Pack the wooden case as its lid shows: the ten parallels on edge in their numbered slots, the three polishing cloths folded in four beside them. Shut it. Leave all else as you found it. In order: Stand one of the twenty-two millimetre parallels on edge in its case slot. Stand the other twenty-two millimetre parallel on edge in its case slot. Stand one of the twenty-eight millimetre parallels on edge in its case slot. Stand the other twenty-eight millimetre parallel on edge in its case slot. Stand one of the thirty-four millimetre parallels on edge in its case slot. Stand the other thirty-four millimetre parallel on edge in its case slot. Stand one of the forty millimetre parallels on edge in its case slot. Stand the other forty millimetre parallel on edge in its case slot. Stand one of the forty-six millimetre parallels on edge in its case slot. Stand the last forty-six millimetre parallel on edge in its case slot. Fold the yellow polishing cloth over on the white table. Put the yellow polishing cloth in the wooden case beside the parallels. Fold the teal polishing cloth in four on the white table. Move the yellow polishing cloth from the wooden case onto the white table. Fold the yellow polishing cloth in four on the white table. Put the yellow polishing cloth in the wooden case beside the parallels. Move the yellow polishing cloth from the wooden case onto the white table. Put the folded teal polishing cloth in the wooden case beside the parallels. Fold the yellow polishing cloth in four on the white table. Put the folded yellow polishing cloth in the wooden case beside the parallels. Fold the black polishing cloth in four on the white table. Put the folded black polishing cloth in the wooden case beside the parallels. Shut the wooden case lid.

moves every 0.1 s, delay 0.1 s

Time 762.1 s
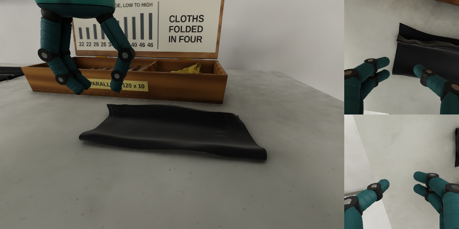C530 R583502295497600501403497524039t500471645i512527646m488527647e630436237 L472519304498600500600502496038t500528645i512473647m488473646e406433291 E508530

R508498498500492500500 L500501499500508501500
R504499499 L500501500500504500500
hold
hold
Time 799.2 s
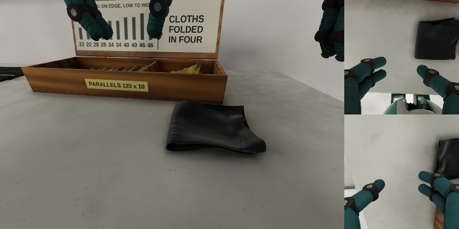C530 R562505297500600500401500514055t500464646i512535647m488536646e622435252 L487499297500600500599500486049t500533645i512468647m488467646e416425292 E508530

R466505505t500496500i500504500m500504500 L469496497
R467505504500500500500t500496500i500504500m500504500 L469496498e471500482
R467506504t500496500i500504500m500504500e476499523 L469497498
R467506505i500504500m500504500e474498522 L469497497
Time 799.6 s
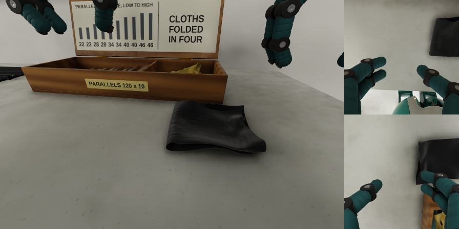C530 R547507300500600500401500514063t500459646i512540647m488540646e613435263 L473498296501600500599499486049t500533645i512468647m488467646e402426285 E508530

R467505505t500496500i500504500m500504500 L469496497
R467507504m500504500 L468497497
R467506505t500497500i500503500 L468496498
R470508504t500498500 L469496498
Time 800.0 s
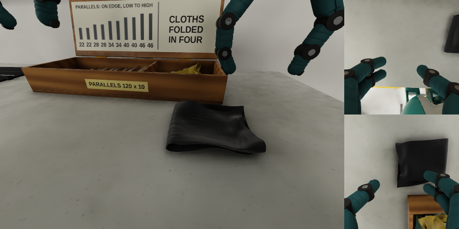C530 R532510302500600500401500514071t500455646i512543647m488544646e601436273 L459496295501600500599499486049t500533645i512468647m488467646e390428276 E508530

R474511503 L469496497
R478513503 L469497497
R481514503e482505510 L470497497
R482515502e482505509 L471497497
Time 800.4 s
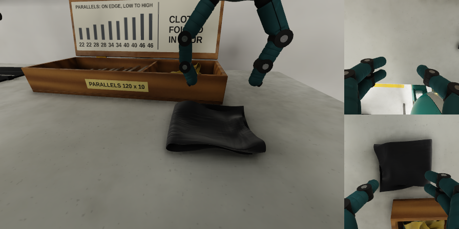C530 R521515304500600500401500514074t500454646i512545647m488545646e591439279 L446495294501600500599499486049t500533645i512468647m488467646e379432264 E508530

R483514502 L474497498
R485512502 L479498498
R488511502 L485499499
R492506501 L491499500
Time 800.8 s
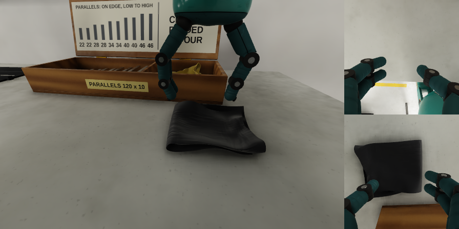C530 R514521305500600500401500514074t500454646i512545647m488545646e583442283 L436494293501600500599499486049t500533645i512468647m488467646e372436254 E508530

R497503500 L496499500
R499501500
hold
hold
R500501500
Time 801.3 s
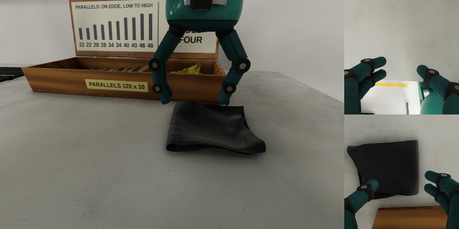C530 R513522305500600500401500514074t500454646i512545647m488545646e581443284 L434493293500600500599500486049t500533645i512468647m488467646e371436252 E508530

R499502500t500501500m500499500
R497505501t500504500i500497500m500496500
R495508502500499500500t500503500m500497500
R494511502t500510499i500492499m500492500
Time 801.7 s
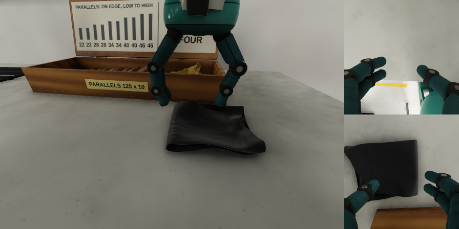C530 R512524305500600501401500514071t500456646i512544647m488543646e581444284 L434493293500600500599500486049t500533645i512468647m488467646e371436252 E508530

R493513501t500502500i500497500m500498500
R493513501500499500500t500505500i500496500m500495500
R495511501t500498500i500501500m500501500
R497509501t500498500
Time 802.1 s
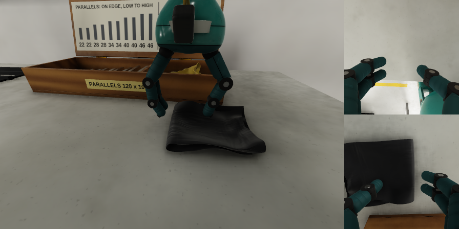C530 R509529306500600500401500512061t500461646i512539647m488539646e577447286 L434493293500600500599500486049t500533645i512468647m488467646e371436252 E508530

R499507501m500502500
R500507500
R500507500e499501501
R500506500e498500501
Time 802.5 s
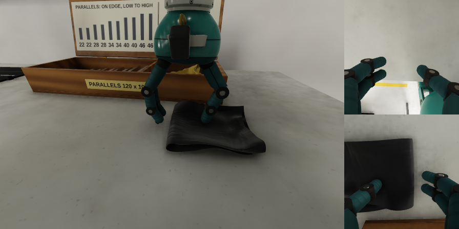C530 R508533306500600500401500512064t500459645i512540646m488540646e576450287 L434493293500600500599500486049t500533645i512468647m488467646e371436252 E508530

R500504500
hold
R500501500
hold
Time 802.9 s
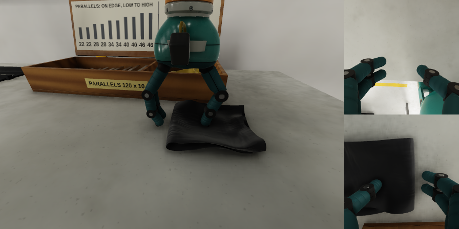C530 R508534306500600500401500512064t500459645i512540646m488540646e576449287 L434493293500600500599500486049t500533645i512468647m488467646e371436252 E508530

hold
R499500500t500503500i500498500m500498500
R498500500t500509499i500493500m500493500
R497500500t500505500i500496500m500496500
R497500500t500515498i500488499m500488499
R497500501t500503500i500498500m500497500
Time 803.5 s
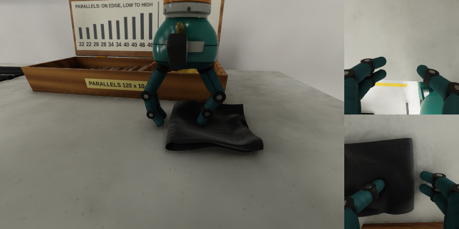C530 R508534306500600500401500512055t500464645i512536646m488536647e575450287 L434493293500600500599500486049t500533645i512468647m488467646e371436252 E508530

R497500501t500500501i500498500
R498500500t500495501
R498500500t500499500i500499500m500499500
R497500500m500499500
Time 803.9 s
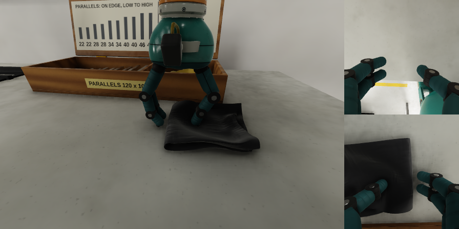C530 R507534306500600500401500512048t500467646i512532646m488532646e574450288 L434493293500600500599500486049t500533645i512468647m488467646e371436252 E508530

R497500501t500503500i500497500m500497500
R497500501t500507499i500495499m500495499
R498500500t500502500i500498500m500498500
R499500500t500508498i500494499m500493499
